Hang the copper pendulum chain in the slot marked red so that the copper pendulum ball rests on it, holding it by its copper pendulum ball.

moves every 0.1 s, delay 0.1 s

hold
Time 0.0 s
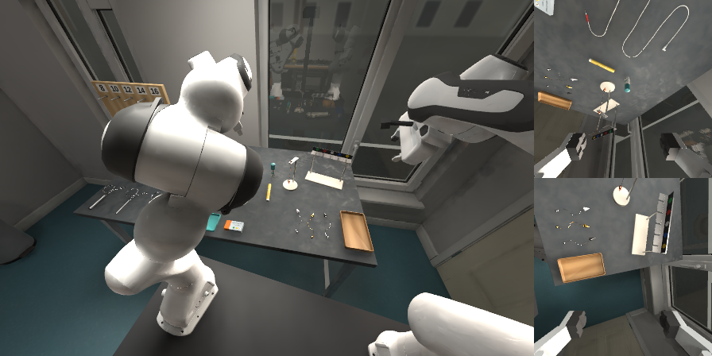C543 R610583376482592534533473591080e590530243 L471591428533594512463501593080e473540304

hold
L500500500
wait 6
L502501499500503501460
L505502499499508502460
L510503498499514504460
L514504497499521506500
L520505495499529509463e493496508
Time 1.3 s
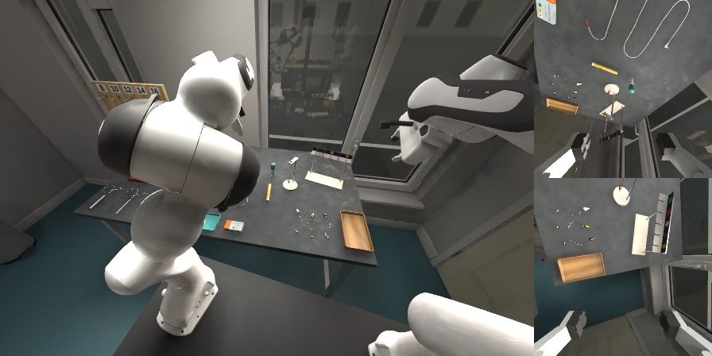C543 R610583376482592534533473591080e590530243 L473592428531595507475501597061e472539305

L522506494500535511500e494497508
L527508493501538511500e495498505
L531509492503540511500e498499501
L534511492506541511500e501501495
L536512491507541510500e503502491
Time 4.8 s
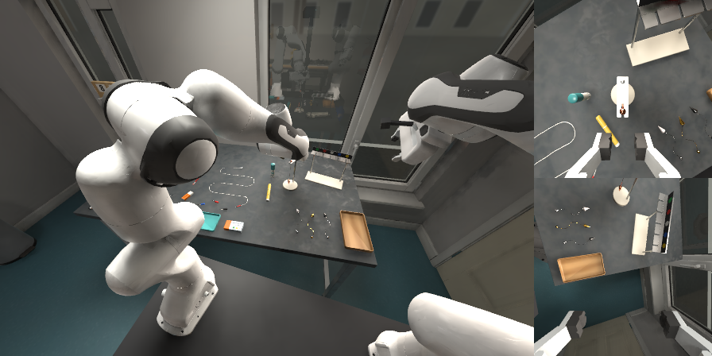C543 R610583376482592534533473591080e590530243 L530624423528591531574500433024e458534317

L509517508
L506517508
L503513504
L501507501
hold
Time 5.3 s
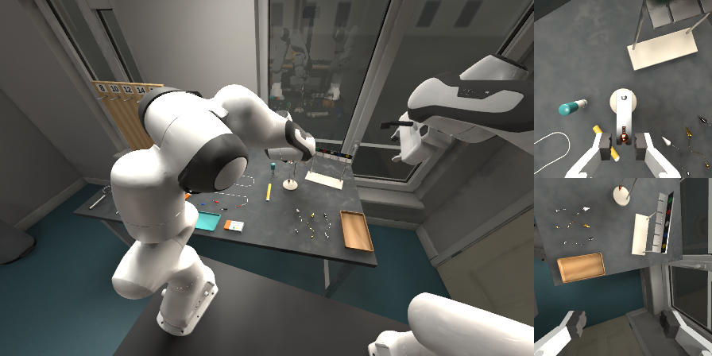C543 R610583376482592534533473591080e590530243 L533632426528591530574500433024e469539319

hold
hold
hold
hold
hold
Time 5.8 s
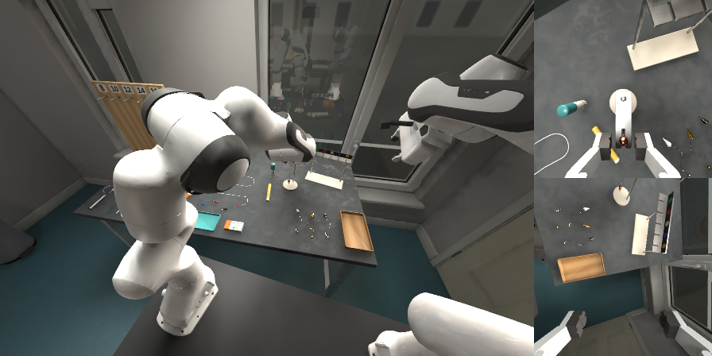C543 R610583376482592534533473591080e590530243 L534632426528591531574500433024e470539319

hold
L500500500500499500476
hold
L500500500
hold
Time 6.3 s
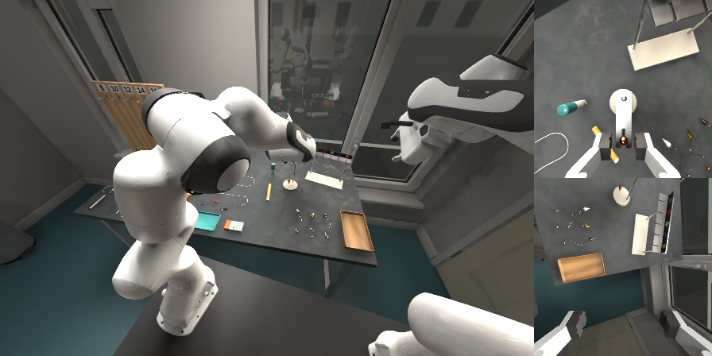C543 R610583376482592534533473591080e590530243 L534632426528591531575500434024e470539319

hold
hold
hold
hold
hold
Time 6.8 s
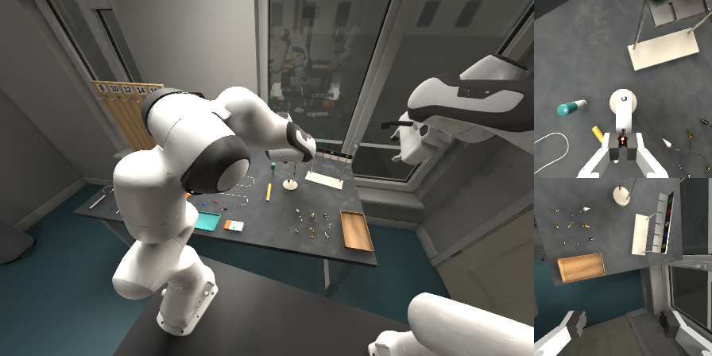C543 R610583376482592534533473591080e590530243 L534632426528591531575500433008e470539319

L500498500
L499497499
L497497497
L496498495
L494497493
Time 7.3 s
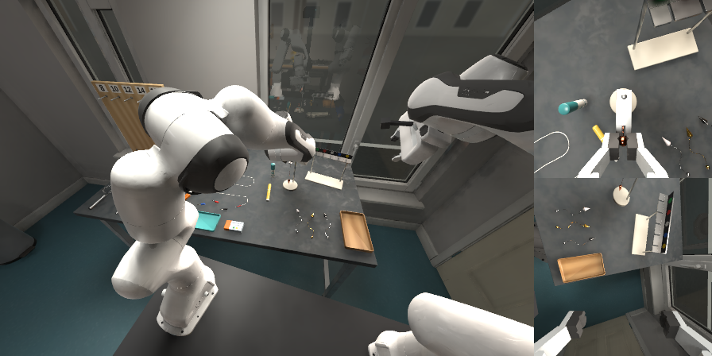C543 R610583376482592534533473591080e590530243 L533631426528591531575500433008e469538318

L495496491500499500500
L499496490501498500500
L506498488501496500500
L513499490500495500500
L520499494500494500500
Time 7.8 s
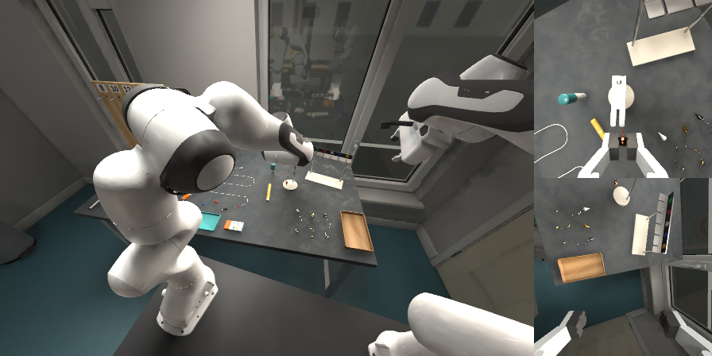C543 R610583376482592534533473591080e590530243 L532630421527590533577500436008e465536315

L529499498501494499500
L538498501502494499500
L543500508501494500500
L545501513501494500500
L542501517501494499500
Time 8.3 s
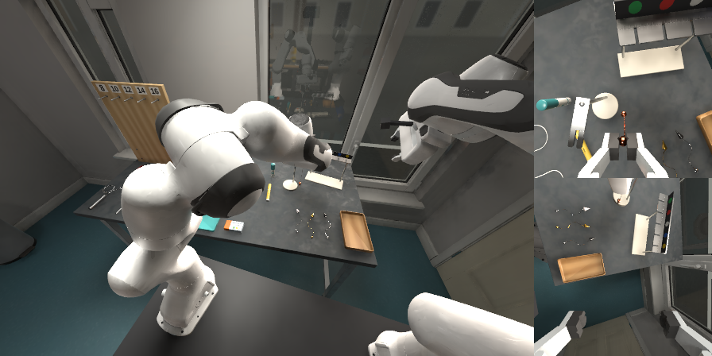C543 R610583376482592534533473591080e590530243 L550629420523590537584500446008e479544310

L538501518502494499500
L531501519501495499500
L526501518501496499500
L518500516501497499500
L512501511501499499500
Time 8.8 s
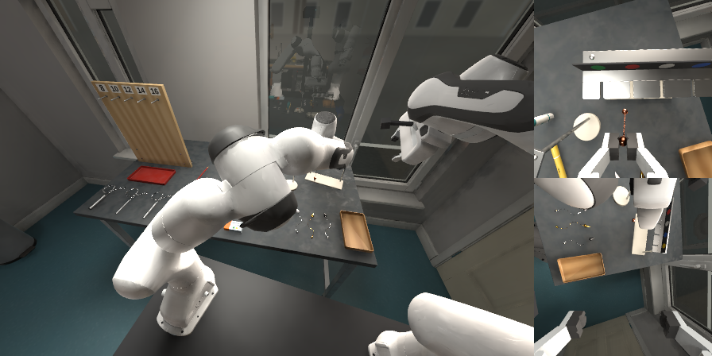C543 R611583376482592534533473591080e590530243 L569630430519589540590501456008e495560315

L506500509
L503499507
hold
L501499500
hold
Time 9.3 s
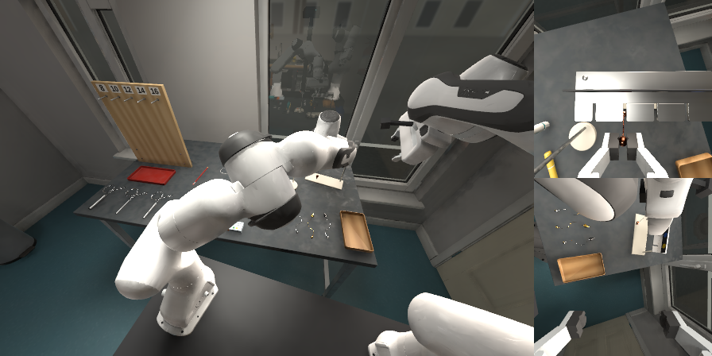C543 R610583376482592534533473591080e590530243 L573630434519589541590500457008e498563318

hold
hold
hold
hold
hold
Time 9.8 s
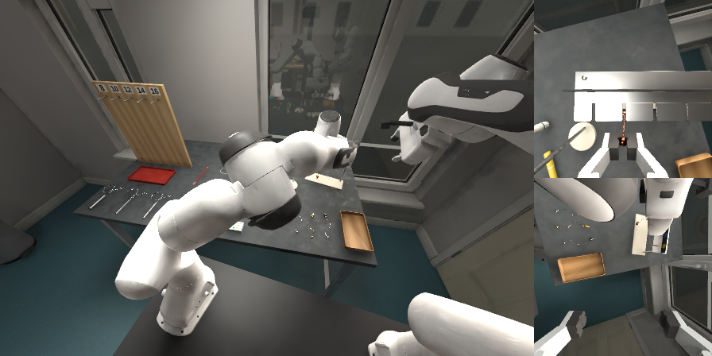C543 R610583376482592534533473591080e590530243 L573630434519589541590500457008e498564318

hold
hold
hold
hold
L501500501
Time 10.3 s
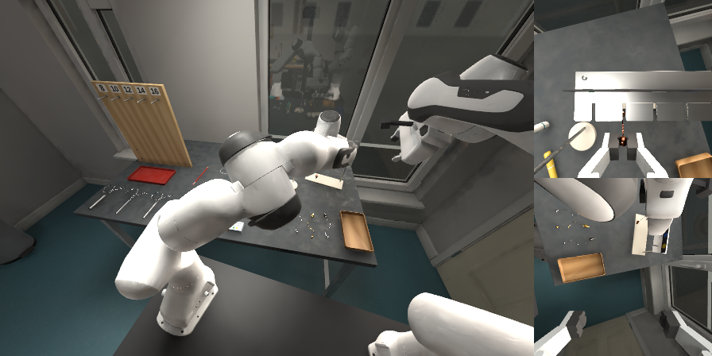C543 R610583376482592534533473591080e590530243 L573630434519589541590500457008e498563318

L501501503
L502501504
L502501504
L503501505
L503502506
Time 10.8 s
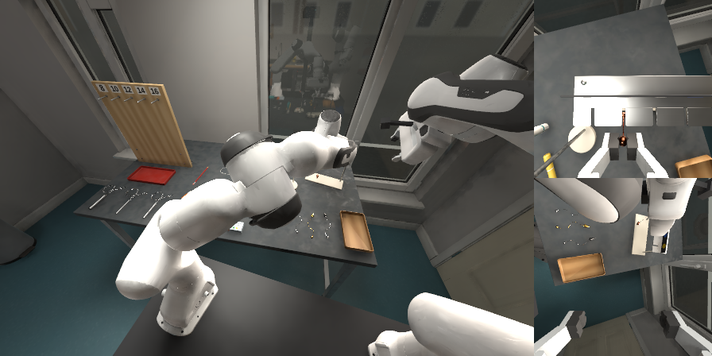C543 R610583376482592534533473591080e590530243 L574631435519589541590500457008e498565319

L504502507e500503508
L503501507
L502501507500500499500
L503502505
L502502504
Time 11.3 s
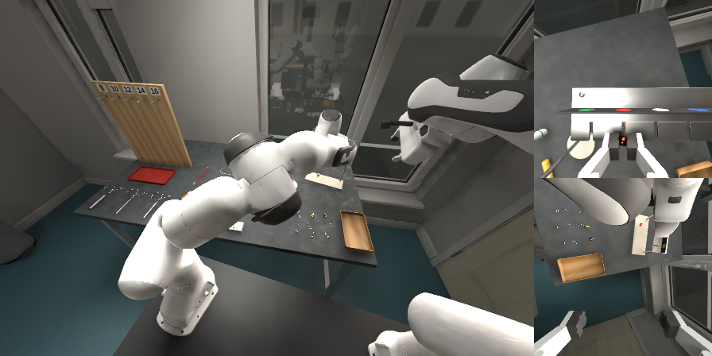C543 R610583376482592534533473591080e590530243 L576632439520589541590500457008e499567323

L501501503
L501501502
L500502502
hold
hold
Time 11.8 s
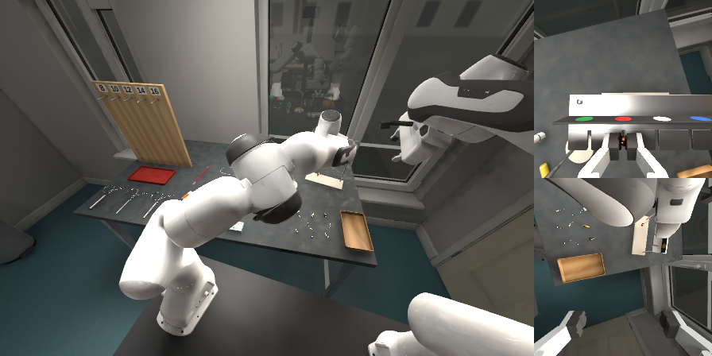C543 R610583376482592534533473591080e590530243 L577632440520589541590500457008e500568325

hold
L500501500
hold
hold
hold
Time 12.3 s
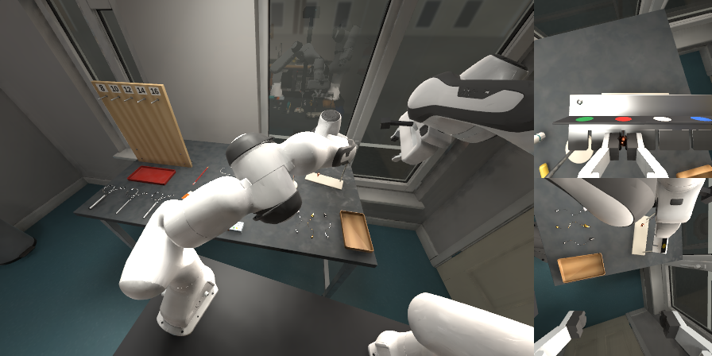C543 R610583376482592534533473591080e590530243 L577632440520589541590500457008e500568325

hold
hold
hold
hold
hold
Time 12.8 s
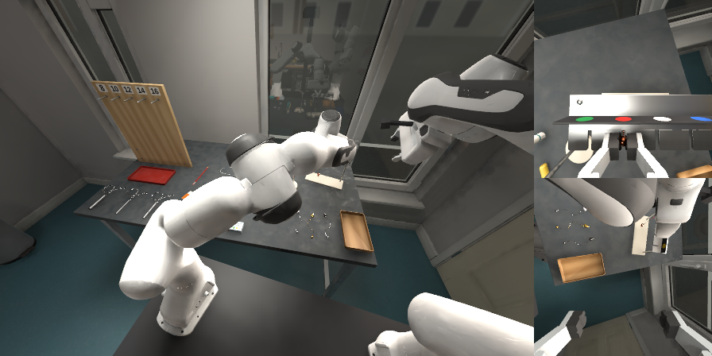C543 R610583376482592534533473591080e590530243 L577632440520589541590500457008e500568325

L500501500500500500528
hold
hold
hold
hold
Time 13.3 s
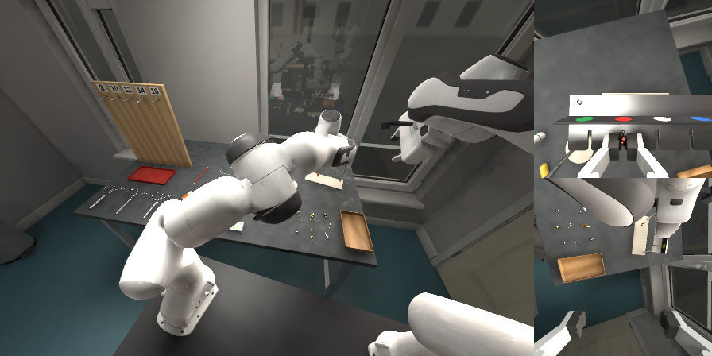C543 R610583376482592534533473591080e590530243 L577633440520589541590500457016e500568325

hold
L500499499
L499495497
L497488494
L495480490
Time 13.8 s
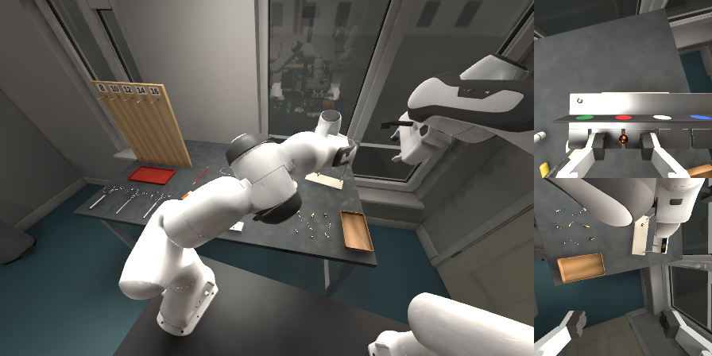C543 R610583376482592534533473591080e590530243 L577632440520589541590500457036e499568324

L494474485
L492468480
L490466477
L489470478
L491477482
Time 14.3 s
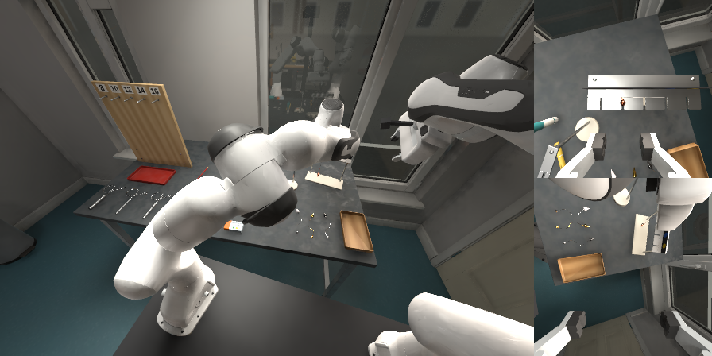C543 R610583376482592534533473591080e590530243 L572617431520589542590500457036e493557315

L494484487
L497490492
L499496496
hold
L500500500
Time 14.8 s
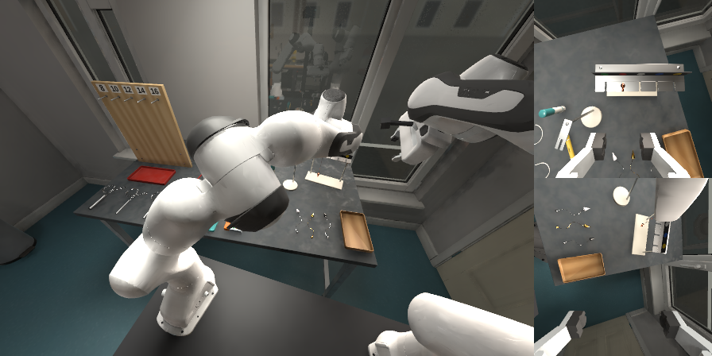C543 R610583376482592534533473591080e590530243 L569609425520589542590500457036e488552310

hold
hold
hold
hold
hold
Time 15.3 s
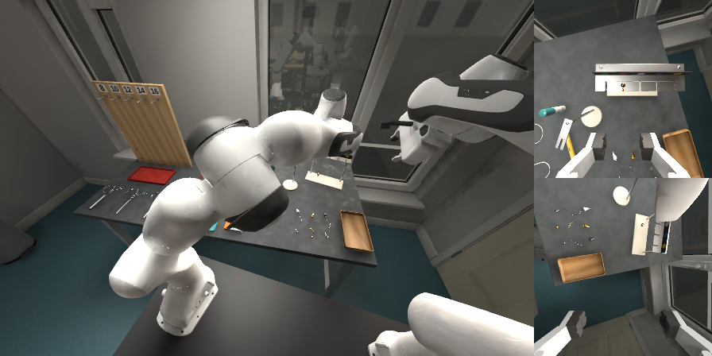C543 R610583376482592534533473591080e590530243 L569609425520589541590500457036e488552310

hold
hold
hold
hold
hold
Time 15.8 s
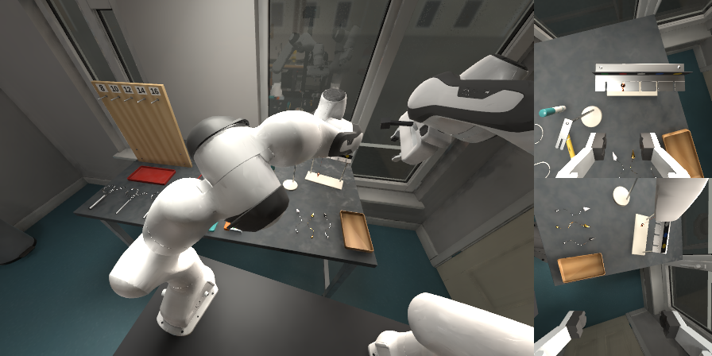C543 R610583376482592534533473591080e590530243 L569609425520589541590500457036e488552310

hold
hold
hold
hold
hold
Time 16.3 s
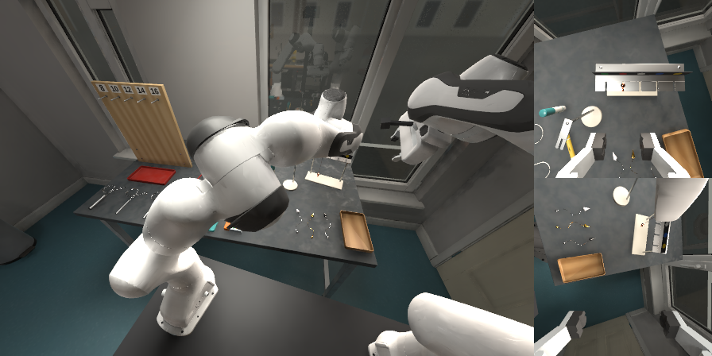C543 R610583376482592534533473591080e590530243 L569609425520589541590500457036e488552310

hold
hold
hold
hold
hold
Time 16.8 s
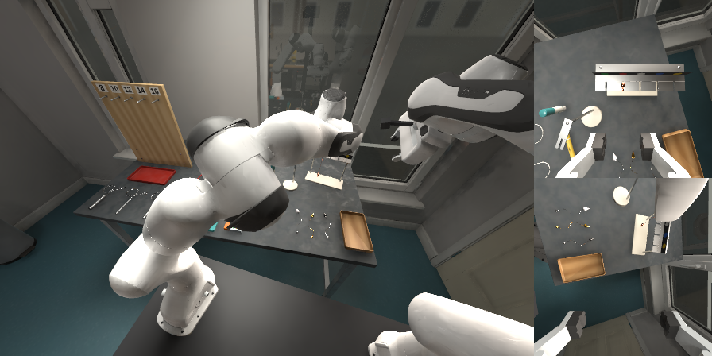C543 R610583376482592534533473591080e590530243 L569609425520589541590500457036e488552310

hold
hold
hold
hold
hold
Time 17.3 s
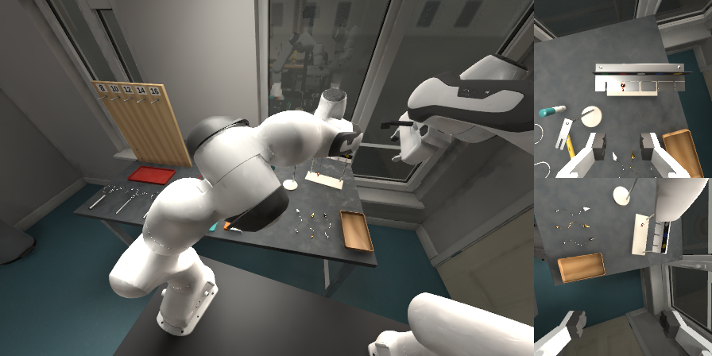C543 R610583376482592534533473591080e590530243 L569609425520589541590500457036e488552310

done
